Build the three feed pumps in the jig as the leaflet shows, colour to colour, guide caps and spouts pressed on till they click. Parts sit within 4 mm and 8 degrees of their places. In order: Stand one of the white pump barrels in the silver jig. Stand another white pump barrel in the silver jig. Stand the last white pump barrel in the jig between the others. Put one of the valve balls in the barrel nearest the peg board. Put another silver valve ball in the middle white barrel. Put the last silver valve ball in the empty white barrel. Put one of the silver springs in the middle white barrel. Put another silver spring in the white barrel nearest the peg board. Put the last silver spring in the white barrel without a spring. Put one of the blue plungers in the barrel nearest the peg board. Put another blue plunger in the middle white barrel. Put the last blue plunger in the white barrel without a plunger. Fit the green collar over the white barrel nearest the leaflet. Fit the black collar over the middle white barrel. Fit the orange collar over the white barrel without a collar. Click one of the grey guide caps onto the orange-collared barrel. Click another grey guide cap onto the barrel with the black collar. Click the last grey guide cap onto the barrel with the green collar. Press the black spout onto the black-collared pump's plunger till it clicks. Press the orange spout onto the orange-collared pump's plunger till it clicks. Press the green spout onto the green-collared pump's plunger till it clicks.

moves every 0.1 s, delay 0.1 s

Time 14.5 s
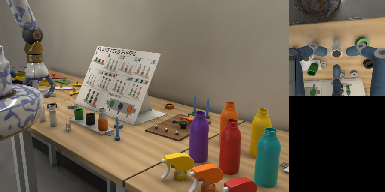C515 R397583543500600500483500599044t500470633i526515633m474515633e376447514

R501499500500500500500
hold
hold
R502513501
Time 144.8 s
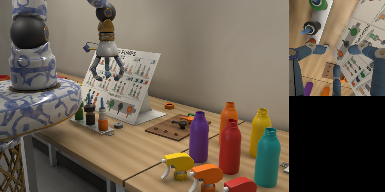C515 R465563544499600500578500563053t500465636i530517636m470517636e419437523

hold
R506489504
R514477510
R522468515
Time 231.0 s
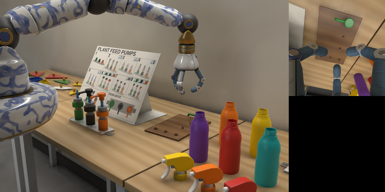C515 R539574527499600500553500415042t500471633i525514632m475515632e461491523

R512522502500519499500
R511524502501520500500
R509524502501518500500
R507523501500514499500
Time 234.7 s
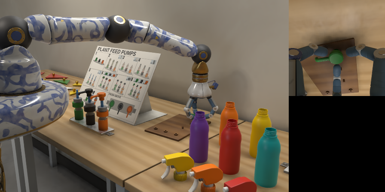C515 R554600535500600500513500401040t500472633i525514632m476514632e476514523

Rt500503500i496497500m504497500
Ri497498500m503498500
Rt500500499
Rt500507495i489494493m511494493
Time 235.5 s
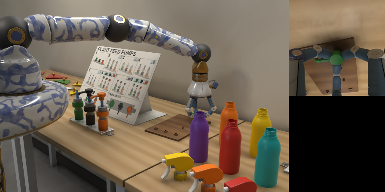C515 R553599535500600500513500401023t500479630i516509630m484509630e476514524

R479474488500494500500t500514492i481489485m519489486
R466473482500489500500t500513493i482489487m518490487
R459473479499486500500t500512493i483489487m517490488e471448519
R455473478499484501500i484490488m516491488e469450513
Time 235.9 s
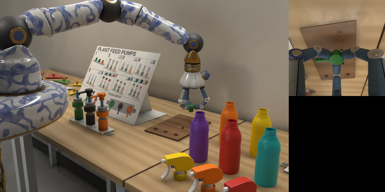C515 R543588529501600501524500403023t500479631i516510631m484509630e469497530

R453474479499482501500t500511494m515491489e470451506
R452474481499481501500i485491489e469452501
R453474485499480501500m515491490e468456498
R454475490499480501500
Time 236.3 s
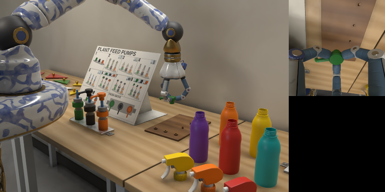C515 R524578521501600501548500412023t500479631i516509631m484509631e456475534

R454476494499480501500m514492490
R454478499499480501500t500510494i486491490
R454481504499480501500
R454484509499480501500
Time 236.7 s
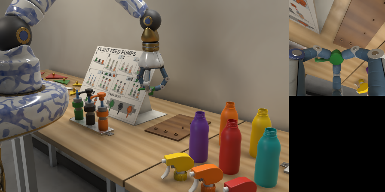C515 R504568520501600501571500429023t500478631i516509631m484509631e442458531

R454486512499480501500
R454489515499481501500
R453492518500481501500
R453494520500480501500
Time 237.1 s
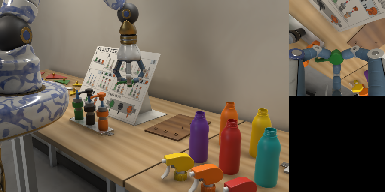C515 R485563525501600500588499452023t500478631i517509631m484509631e426447525

R451496522500480501500e468486488
R450498524500481500500
R449499526500482500500
R450500525500483501500
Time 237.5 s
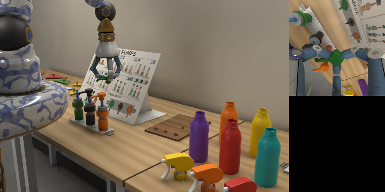C515 R464562535501600500598499479023t500478631i517509631m484509631e413440519

R451501525500484501500
R456502524500487501500
R465503519500492501500
R478502512500495501500
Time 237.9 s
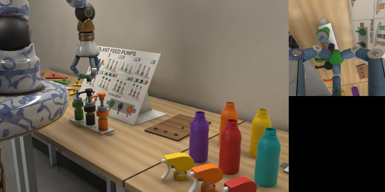C515 R445563546501600500600499500023t500478631i517509631m484509631e404438515

R491501505
R498500501
hold
hold
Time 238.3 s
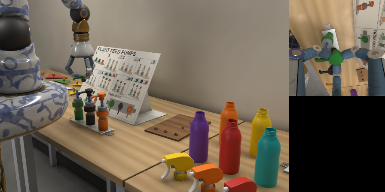C515 R441564548500600500600500503023t500478631i517509631m484509631e402438516

Ri486490490m514491490 B496500500
B486500500
B476500500
B476500500
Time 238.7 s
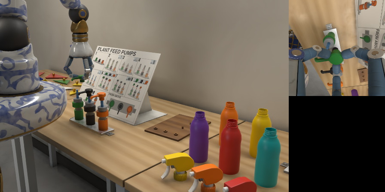C515 R439564546500600500600500503023t500478631i517509631m484508631e400438514

B486500500
hold
hold
hold
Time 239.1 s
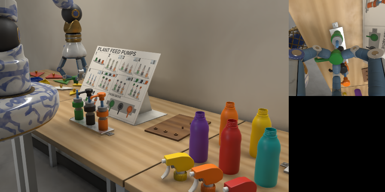C515 R435564542500600500600500503023t500478631i517509631m484508631e395438509

hold
hold
hold
R501509499499500500500
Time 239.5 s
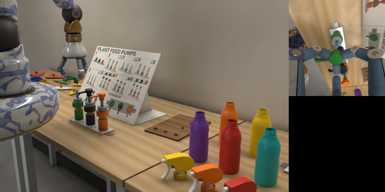C515 R435564542500600500600500503023t500478631i517509631m484508631e395438509

R502518499498501501500
R502520500
R501516500
R500513499
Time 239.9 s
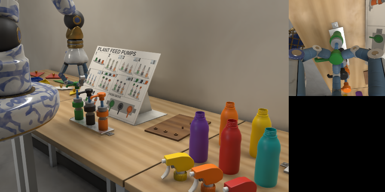C515 R436570542499600498600501502023t500478631i517509631m484508631e397441516

R500512499
R500512500500500500500
R499514500t500512494i486489489m515491489
R500517500t500515492i480490486m520490485
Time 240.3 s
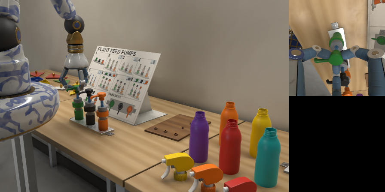C515 R436574542499600498600501502023t500478630i516508629m484508630e399443520

R500520500t500518491i477488484m523488483
R500518500t500520491i475487483m524487482
Rt500519494m524486484
Ri475486486
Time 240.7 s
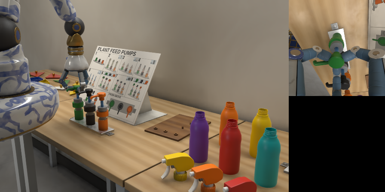C515 R436576542499600499600501502022t500480625i516509624m485509625e400444521

Rm524486485
hold
R500508500
R500502500
R500500500
R500499500t500520490i475485481m525486481
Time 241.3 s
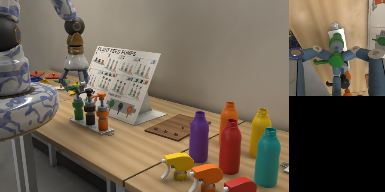C515 R436575542499600499600501502022t500479627i516510627m484508627e400443520

R500500499
hold
Rt500518489i477486481m524487480
R500501500t500517490i478487483m522488482
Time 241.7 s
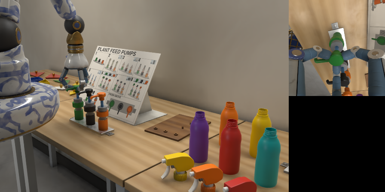C515 R436574542499600498600501502022t500479630i516510629m484508629e399443519

Rt500516491i479487485m521488484
Rt500515491i480488485m520489484
Rt500514492i481488486m520489485
Rt500511494i485491490m515492490
Rt500504498i494496497m506497497
R500501500t500499500i499500500m501500500
Rt500499500i500501500m500501500
R500501500t500499500i501501500m499500500
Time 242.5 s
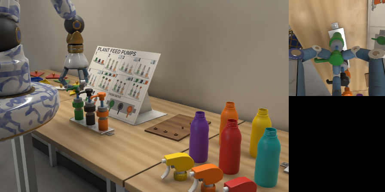C515 R436574542499600498600501502025t500477630i517510630m483509630e399443519

Rt500498500i501501500m499501500
R500499500t500495501i505502501m495503501
R500493500t500489504i512506505m488508504
R500484500t500487509i514508510m486509509
R501471501t500491507i510506508
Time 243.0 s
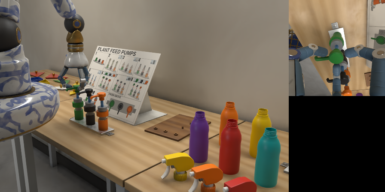C515 R436573542499600498600501502038t500471632i522513631m477512632e398442519

R502460502t500496504
R503454503
R504453503
R503460503
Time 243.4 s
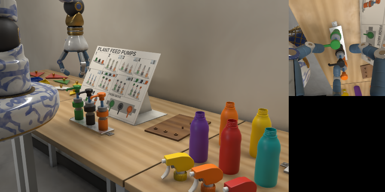C515 R436555543499600499600501502059t500462639i532519639m467519639e396436505

R502471502
R501485501
R501495500
hold
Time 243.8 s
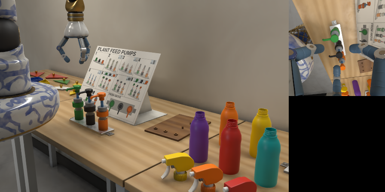C515 R437545543499600498600501502059t500462639i532519639m467519639e397433494

hold
hold
hold
hold
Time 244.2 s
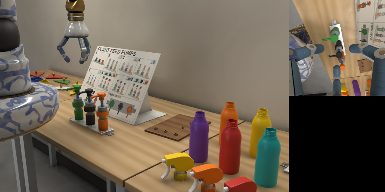C515 R437545543499600498600501502059t500462639i532519639m467519639e397433495

hold
hold
hold
hold
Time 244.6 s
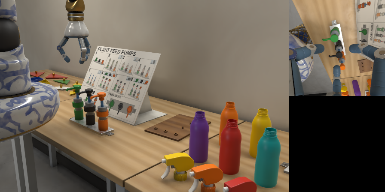C515 R437545543499600498600501502059t500462639i532519639m467519639e397433495

done
